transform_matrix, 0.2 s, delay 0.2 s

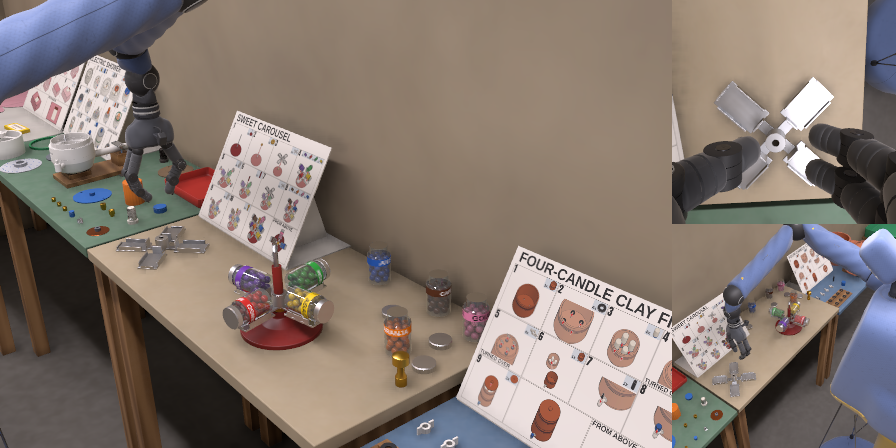R 669 196 178, -1 -1 -100, -100 7 1, 36, tips 0 -30 177, 15 29 178, -15 29 178. Base. Camera -6 -1582 899, 50 76 -41, 82 -57 -5
matrix: -0.075 -0.997 -0.015 0.669 -0.997 0.075 -0.012 0.196 0.013 0.014 -1.000 0.178; gripper: 0.036; thumb: 0.000 -0.030 0.177; index: 0.015 0.029 0.178; middle: -0.015 0.029 0.178
base: 0.000 0.000 0.000

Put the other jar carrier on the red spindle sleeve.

matrix: 0.005 -1.000 0.007 0.682 -1.000 -0.005 -0.004 0.246 0.004 -0.007 -1.000 0.109; middle: -0.015 0.028 0.178
